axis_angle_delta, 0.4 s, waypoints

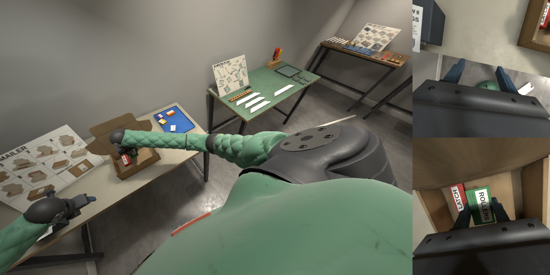R 788 49 84, 26 -1 -97, -1 -100 0, 45. L 582 319 145, 37 0 -93, -1 -100 0, 70. Base. Camera 123 -39 844, 49 -38 -79, -60 -80 1

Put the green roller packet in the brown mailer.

right position: 1.6 -0.2 -6.2; rotation: 0.46 -0.77 0.45 0.4; gripper: 3.4
left position: 0.0 0.0 0.0; rotation: 0.02 -0.22 -0.98 0.5
base: 0.0 0.0 0.1
